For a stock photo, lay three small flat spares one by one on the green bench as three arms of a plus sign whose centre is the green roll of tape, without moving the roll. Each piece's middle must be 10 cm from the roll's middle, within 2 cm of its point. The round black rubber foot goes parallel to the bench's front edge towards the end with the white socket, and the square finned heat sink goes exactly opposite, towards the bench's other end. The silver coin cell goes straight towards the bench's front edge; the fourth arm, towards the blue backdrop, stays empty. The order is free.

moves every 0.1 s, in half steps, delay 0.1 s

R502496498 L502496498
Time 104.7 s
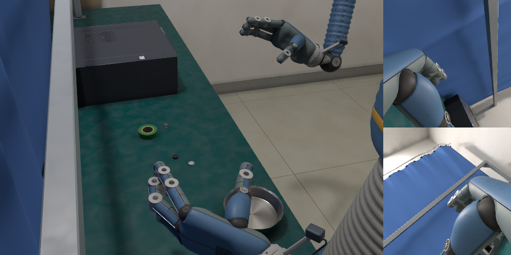C535 R568632571425487435446457572154t526483696i537667699m507668700r478668694e656566628 L510636399491493599600503509154t526517696i537333699m507332700r478331694e611567306

Ri499500500m500497500
Ri496500500m500469498r500484502
Ri493500499m501431477r500434490 L504498500
Ri492500499m503415440r502407454
Ri494501499m503440434r504423417
Rm503476454r504466428
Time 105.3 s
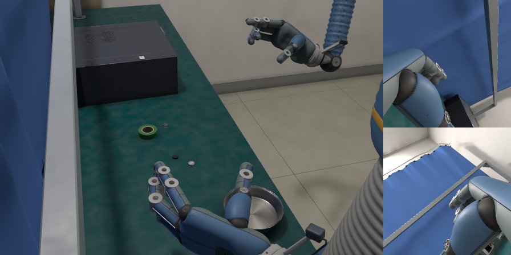C535 R568632571425488435445457572122t526483696i530667698m508594672r478598679e656566628 L510636399491493599600503509154t526517696i537333699m507332700r478331694e611567305

Ri499500500m501494482 L502496498
Rm500498490r500500489
Rt500501500i500499500m500500493
R490492496504500496500t500509502i499491503r500500499
R472486488508500488500t500514502i499486502
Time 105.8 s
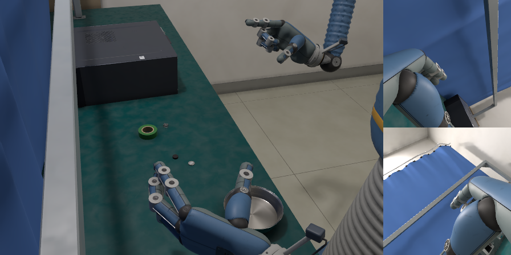C535 R568632571425488436446457572110t527482696i527667698m510570621r482564607e656566628 L510636399491493599600503509154t526517696i537333699m507332700r478331694e611567305

R460484482510500484500t500514501i500482501
R456488478510498484500i500488500
R460492478508500486500i500489500e422458496
R466492480506500490500t500500498i500487500e460472498
R468490482506500490500t500503498i500488500e506482502
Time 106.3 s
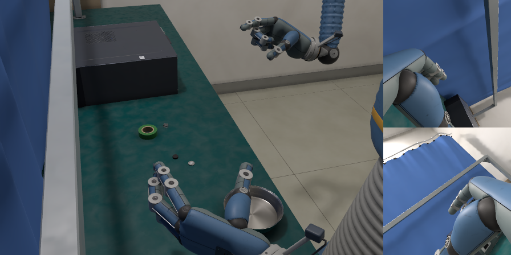C535 R561632568424499435441458569082t527500700i526645700m511570620r482564606e639556629 L509636399491493599600502509154t526517696i537333699m507332700r478331694e611567306

R468490484506500490500t500510500i500489500e540482508
R450490476510500484500t500512500i500488499e562478510
R428494466514500478500t500512500i501488495e576480510
R410498456518500472500t500511500i502488487
R404504452520500468500t500511500i504488481
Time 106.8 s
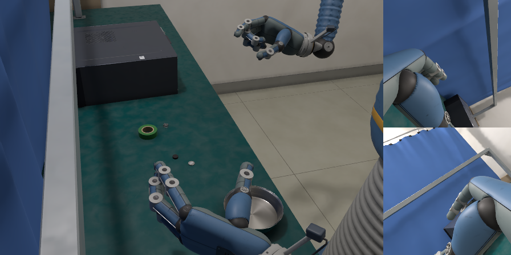C535 R551632564425510435437461567060t527511698i527623698m511570620r482564606e646552630 L510635399491493599600503509154t526517696i537333699m507332700r478331694e611567305

R406510448520500466500t500511500i503490485
R408516448522500466500t500510496i502490493
R408522446522500466500t501510490i501491499
R410526446522500466500t502511484i500494500
R412532444520500466500t502510482i500496500
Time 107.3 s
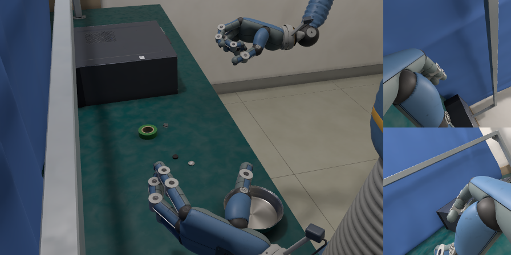C535 R530637554431536437428468561033t528529694i531605679m511570620r482564606e649550630 L510636399491493599600503509154t526517696i537333699m507332700r478331694e611567305

R414536446520500466500t501510488
R414542444520500466500t500508494
R416546446522500468500t500508498
R418550446522500468500t500506499
R420556448522500468500i501498499
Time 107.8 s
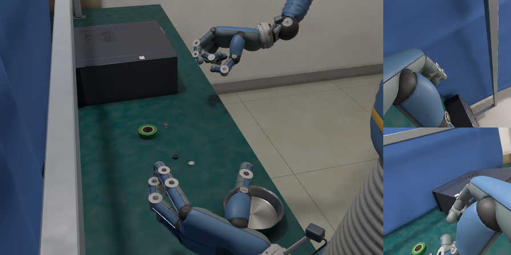C535 R511649543444561444420480557014t529546676i531602679m511570620r482564606e628551627 L510636399491493599600502509154t526517696i537333699m507332700r478331694e611567305

R422560452522500466500t501504499i501496498m500500497r500500498
R426566452522500466500t500498500i500499499m500499500r500500501
R428570456522500468500t500501500i500498499m500500499r500500499
R434574458522500468500t500500501i499502501m500500502r500500501
R438574464522500470500
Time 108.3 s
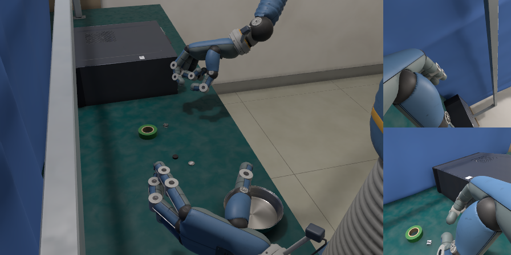C535 R496665534462579453416492554010t529548675i532599678m511570619r482564606e601551616 L510636399491493599600503509154t526517696i537333699m507332700r478331694e611567305

R448574468522500470500e372494412
R460562478518500478500
R474548484
R486528494
R494512498
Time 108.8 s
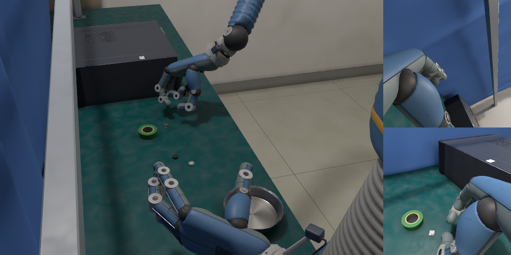C535 R487679529477589461415501553011t529549676i532601679m511570620r482564606e585550605 L509636399491493599600502509154t526517696i537333699m507332700r478331694e612567305

hold
hold
hold
hold
R502496500
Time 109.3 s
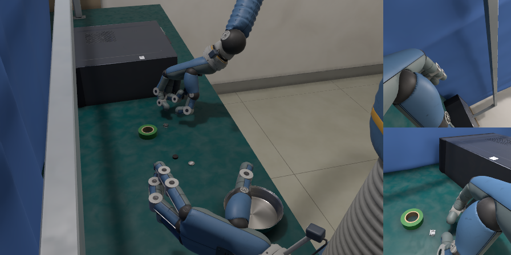C535 R486681529476589462416500554011t529549676i532601679m511570620r482564606e582551603 L510635399491493599600503509154t526517696i537333699m507332700r478331694e612567305

hold
R504492500
hold
R504492500
hold
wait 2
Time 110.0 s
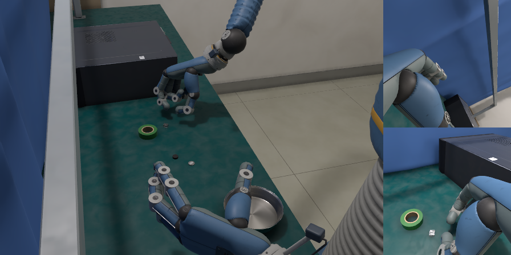C535 R486680529476590462416500554011t529549676i532601679m511570620r482564606e583551604 L510636399491493599600503509154t526517696i537333699m507332700r478331694e611567305

R500496494
R498498490
R494500488
R494500488
R494500488
R496500488
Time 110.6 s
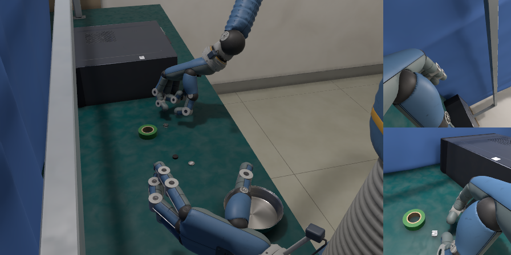C535 R485681527476589462416500554011t529549676i532601679m511570620r482564606e581551602 L510636399491493599600503509154t526517696i537333699m507332700r478331694e612567305

R496502486
R496502486
R494502488
R496504490
R496504490
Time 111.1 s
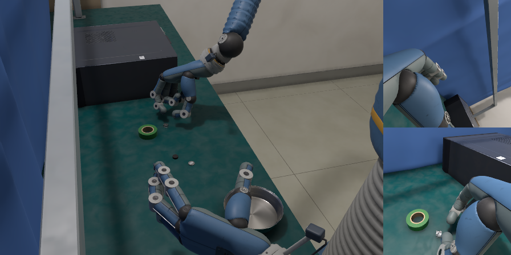C535 R484682525476590462416500554011t529549676i532601679m511570620r482564606e579551600 L510636399491493599600503509154t526517696i537333699m507332700r478331694e612567305

R496506490
R496504490
R496506490
R496506490
R496506490
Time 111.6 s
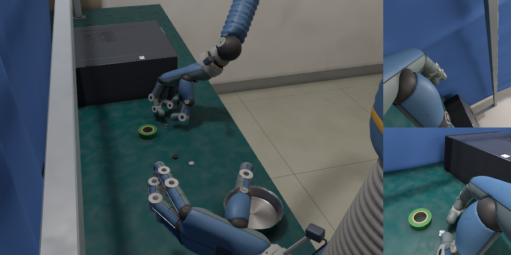C535 R482684523476590462416500554011t529549676i532601679m511570620r482564606e576552598 L510636399491493599600503509154t526517696i537333699m507332700r478331694e612567305

R498506490
R498506492500502502500
R498508494
R498510494
R498510494
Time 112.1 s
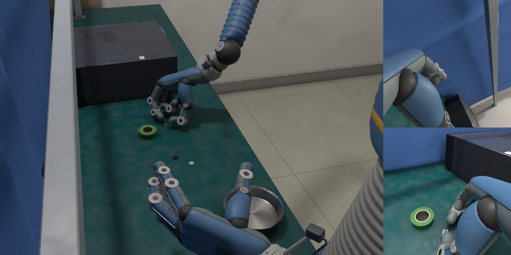C535 R481686521476589462416500554011t529549676i532601679m511570620r482564606e574554595 L510636399491493599600503509154t526517696i537333699m507332700r478331694e612567305

R500508492
R500508494
R502510494
R500510496500500500500
R502508498
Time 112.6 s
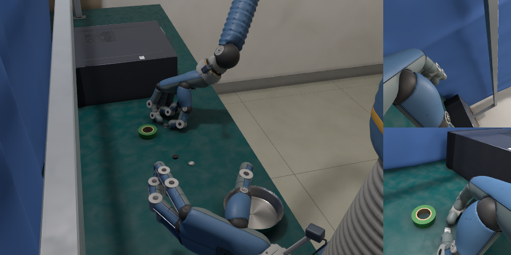C535 R481689520475589462416500554011t529549676i532601679m511570620r482564606e573555593 L510636399491493599600503509154t526517696i537333699m507332700r478331694e612566305

R500504500
R502496500
hold
Rt500501500
hold
hold
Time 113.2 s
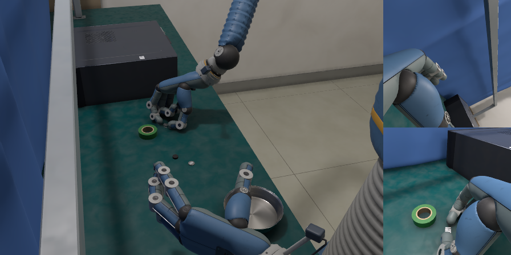C535 R480690520476589462416500554010t530550676i532600678m511570620r482564606e572556593 L510636399491493599600503509154t526517696i537333699m507332700r478331694e611567305

hold
R504492500t500505500i501496500
R506490500
R506490500i501495500
Rt499502500i500495500
Ri500495500
Rt500502500i500495500
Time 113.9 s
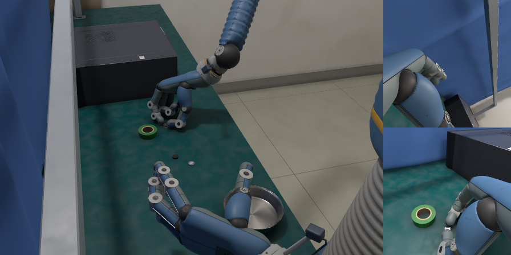C535 R481689520475589462416500554002t530555676i533595679m511570620r482564606e573555593 L510636399491493599600503509154t526517696i537333699m507332700r478331694e612567305

Rt500503500i500495500
Rt500504500i500495500
Rt500504500i501495500
Rt500500499i500499499
Rt501502498i501497497m500500497r500500498
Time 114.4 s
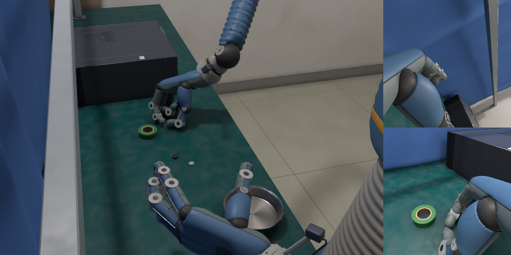C535 R481689520475589462416500554000t529557677i533590680m511570620r482564606e573555593 L510636399491493599600503509154t526517696i537333699m507332700r478331694e612567305

Rt501504497i501495496m500499495r500500495
Rt501505498m500499495
Rt501506498i501495498m500500495r500500495
Rm500500495r500500495
Rm500500495
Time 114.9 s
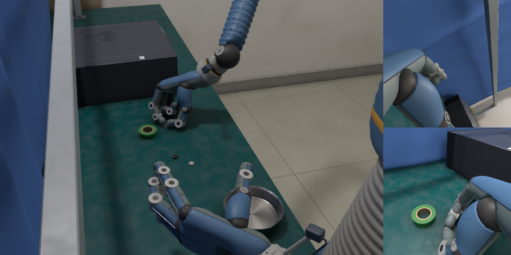C535 R481689520475589462416500554000t530557676i533589678m511569614r482565601e573555593 L510636399491493599600503509154t526517696i537333699m507332700r478331694e612567305

R504496498m500500495r500501496
Rm500500495r500501496
Rm500500495r500501496
R502496498m500500495r500501496
hold
